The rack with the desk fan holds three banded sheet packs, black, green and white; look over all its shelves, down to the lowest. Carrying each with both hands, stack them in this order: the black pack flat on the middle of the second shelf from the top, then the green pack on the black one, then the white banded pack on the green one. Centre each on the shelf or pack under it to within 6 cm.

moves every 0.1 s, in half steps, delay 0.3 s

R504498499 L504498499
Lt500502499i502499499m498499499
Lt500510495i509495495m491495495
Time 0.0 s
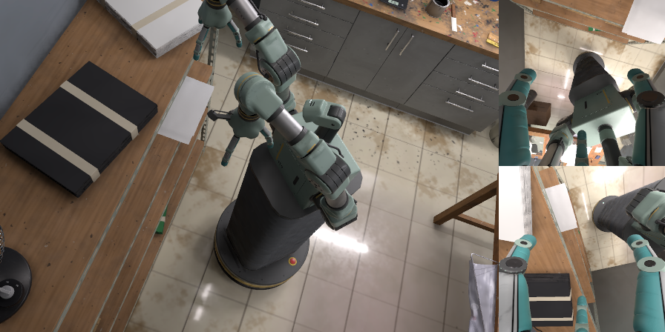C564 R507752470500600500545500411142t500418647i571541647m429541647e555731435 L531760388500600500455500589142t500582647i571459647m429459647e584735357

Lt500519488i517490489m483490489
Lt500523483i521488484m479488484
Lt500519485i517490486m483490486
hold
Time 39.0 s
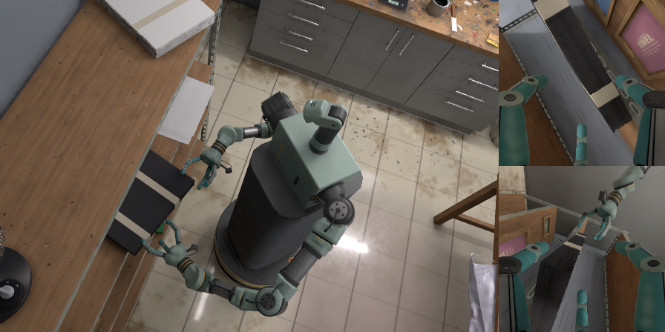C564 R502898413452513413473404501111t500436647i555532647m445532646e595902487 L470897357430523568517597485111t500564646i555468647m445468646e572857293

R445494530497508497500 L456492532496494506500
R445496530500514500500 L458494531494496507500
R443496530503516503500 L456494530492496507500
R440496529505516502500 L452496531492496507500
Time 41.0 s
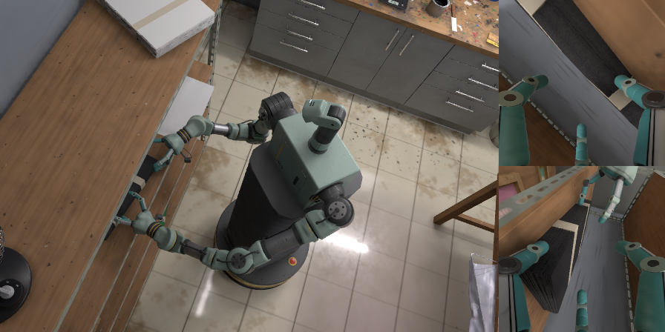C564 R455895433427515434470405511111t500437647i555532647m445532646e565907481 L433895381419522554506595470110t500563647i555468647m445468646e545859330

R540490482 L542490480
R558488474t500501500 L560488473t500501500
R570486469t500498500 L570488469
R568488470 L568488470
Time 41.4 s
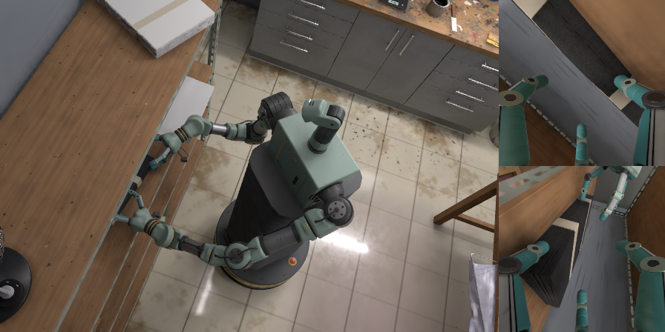C564 R454894433424516437471405511110t500438647i555532647m445532646e566907479 L433894381418522553505595469110t500562647i555468647m445468646e546860327

R557490476 L557490474t500501500
R539494483 L539492483
R521494492
hold
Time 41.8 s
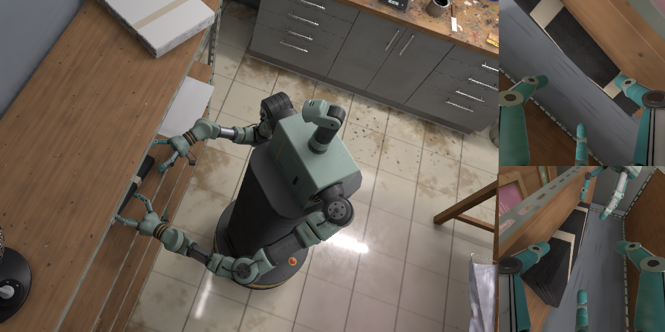C564 R464893429424516437471405511111t500437647i555532647m445532646e575908476 L442893376418521552505595469111t500563647i555468647m445468646e553861316

hold
hold
R515506488502498506500 L502494510498496494500
R527518475507494512500 L501494519494490489500
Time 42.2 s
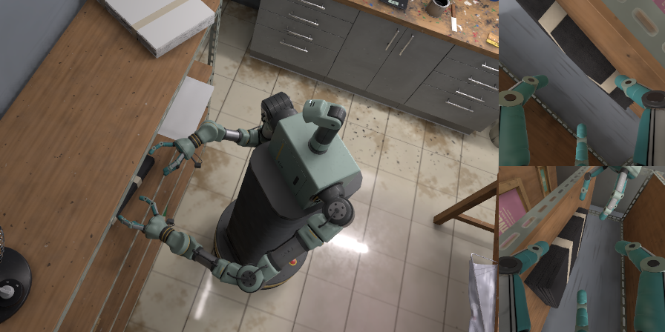C564 R467892427424516437471405511111t500437647i555532647m445532646e577909475 L445893375418521553505595469111t500563647i555468647m445468646e555862313

R544534458512490521500e540496508 L504500528486484480500
R559544446517488528500e551492515 L513512529475478469500
R572552441518488532500 L532528518465472460500
R580558440519490533500 L553544499454468453500
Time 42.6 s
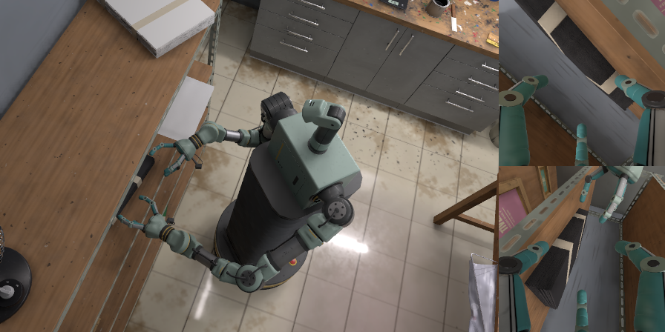C564 R469894425425514436474404509111t500437647i555532647m445532646e581908475 L445892377417525550509594467111t500563647i555468647m445468646e553858313

R588564443517490528500 L577558471447466452500
R590566449511488524500 L590566449444466453500e463410521
R586566463499484509500e530478551 L585564442458468463500e479452512
R578564481490480497500e522482541 L569558446476470477500e495492504
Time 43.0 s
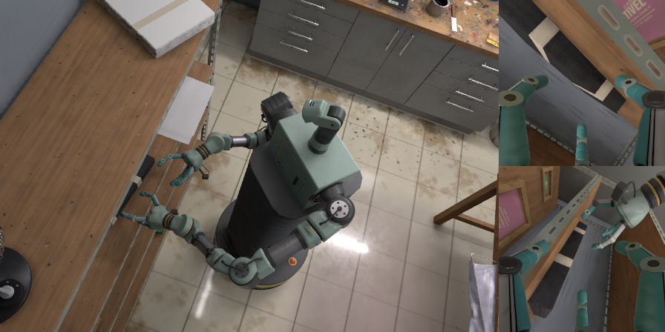C564 R480902416427508432491400498111t500437647i555532647m445532646e591906478 L450898379419549531533583454111t500563647i555468647m445468646e545842315

R568558498480478486500e517486528 L551554459494472489500
R549544518471476479500 L529550476513476501500
R532530533465478475500 L514546492525480510500
R514516544467484476500 L507538502528486513500
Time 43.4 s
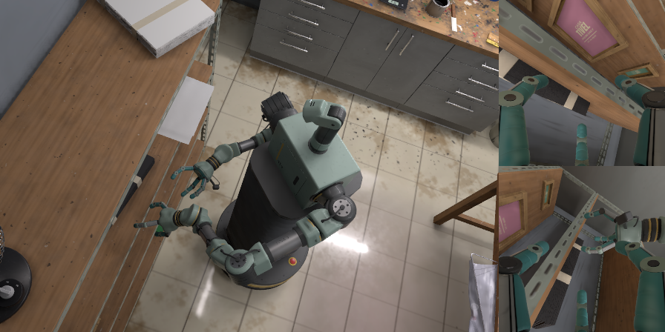C564 R493913409433505426495400497111t500437647i555532647m445532646e596903484 L462909370426568505555564446111t500563647i555468647m445468646e543838316

R506506538473490480500 L506528504523490510500
R502500527 L503516503515494507500
L503506501
R502498506
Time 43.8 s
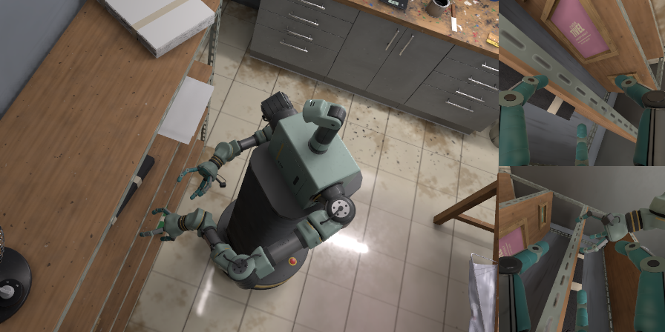C564 R498919414442500419482402513111t500437647i555532647m445532646e596902488 L465916368424565505558571460111t500563647i555468647m445468646e548849314

hold
hold
hold
Rt500499500i501501500m499500500
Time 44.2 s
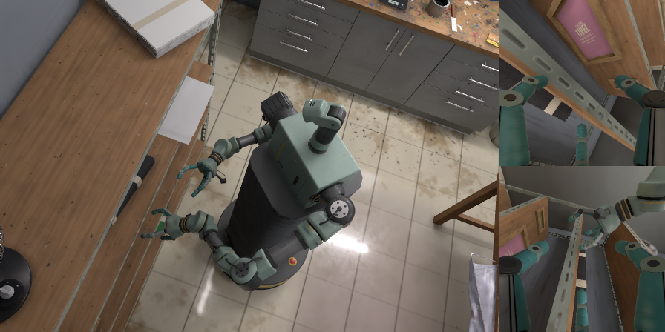C564 R498919417443498418478404518111t500437647i555532647m445532646e596901488 L465918369422563506557574465111t500563647i555468647m445468646e549851314

Rt500489499i509505499m491505499
Rt500475494i523514494m477513494
Rt500462486i533519487m467519487
Rt500466482i532519483m468519483
Rt500478486i521512486
Rt500490492
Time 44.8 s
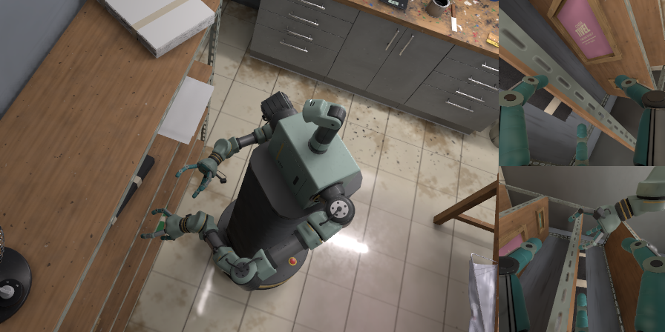C564 R498919417443498418478404518142t500414642i575543643m425543642e596901488 L465918369422563506557574465111t500563647i555468647m445468646e549851314

hold
Rt500498497
hold
hold
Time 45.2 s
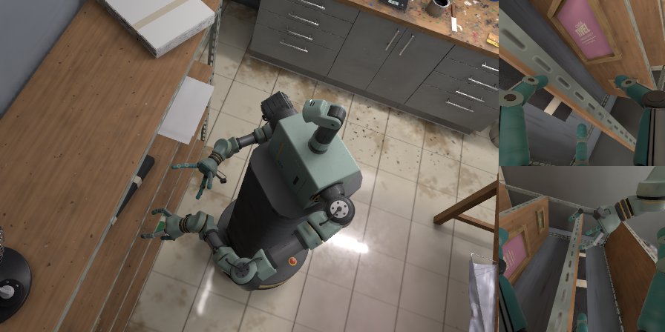C564 R498919416443498418478404518142t500391628i595555629m405555629e596901488 L465918369422563506557574465111t500563647i555468647m445468646e549851314

R502502499 L504500499
R502508499e497512497 L504508499e498510501
R502516499e499522498 L504516499e498518501
R502526499e497532499 L502526499e498528501
R502534499e498540501 L503534501e498536501
R502542499e498548501 L503542501e498546501
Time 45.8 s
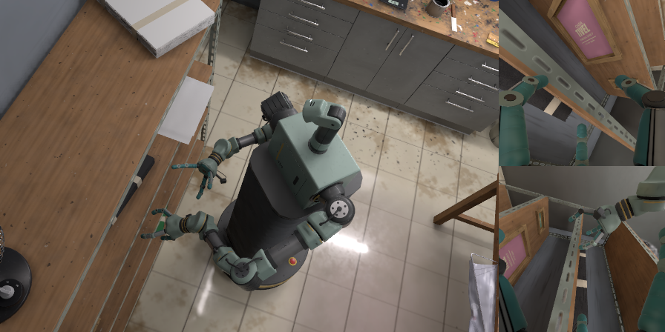C564 R498920416443498418478404518142t500391627i595555629m405555629e596903488 L465919368422563506557574465111t500563647i555468647m445468646e549853314

R502550499e498554501 L503550501e498554501
R502558499e497560499 L502558499e501560502
R502566499e496562495 L502564499e501566504
R502564499e498560494 L502564499e501564504
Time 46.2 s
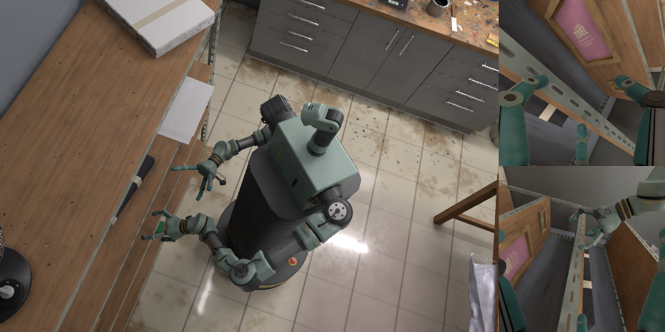C564 R498926416443498418478404518142t500391627i595555629m405555629e596909488 L465925369422563506557574465111t500563647i555468647m445468646e549859314

R503558501e497558497 L502558499e501560502
R503554501e498556501 L502552499e498556501
R503552501e498556501 L502552499e498556501
R502554499e498558501 L502552499e498556501
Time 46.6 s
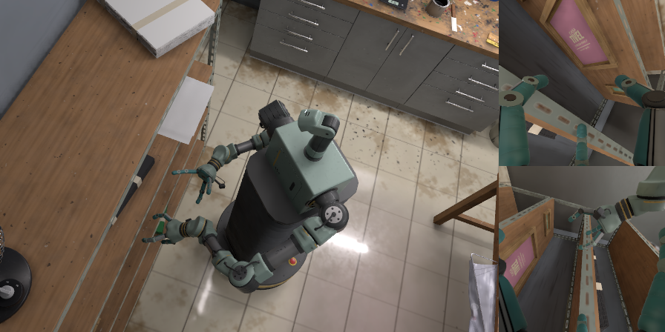C564 R498936416443498418478404518142t500391627i595555629m405555629e596919487 L465935369422563506557574465111t500563647i555468647m445468646e549870314

R502554499e498558501 L502554499e498556501
R502556499e497558499 L502554499e498558501
R502554499e498558501 L504552499e500556500
R502554499e497558499 L504554499e500558500
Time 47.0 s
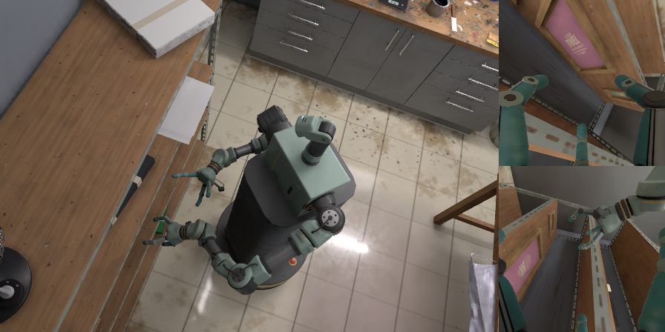C564 R498945417443498418478404518142t500391627i595555629m405555629e596928487 L465944369422563506557574465111t500563647i555468647m445468646e549879314

R502552499e498558501 L504552499e500556500
R502554499e497558499 L502556499e499558503
R502554499e498558501 L503554501e499556503
R502554499e498558501 L503554501e499556503
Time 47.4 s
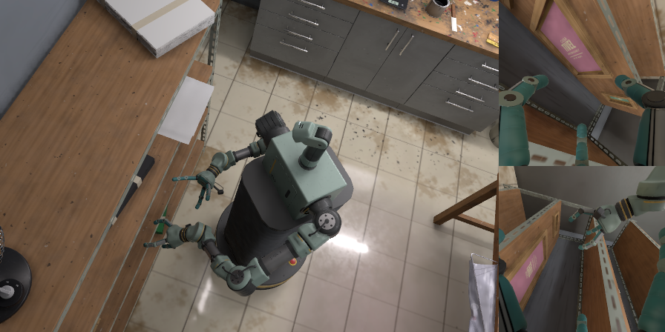C564 R498955416443498418478404518142t500391627i595555629m405555629e596937487 L465953368422563506557574465111t500563647i555468647m445468646e549888314

R502556499e497558499 L503554501e499558503
R503554501e498556501 L502554499e501558502
R503554501e498556501 L502552499e501556502
R502552499e498556501 L502552499e498554501
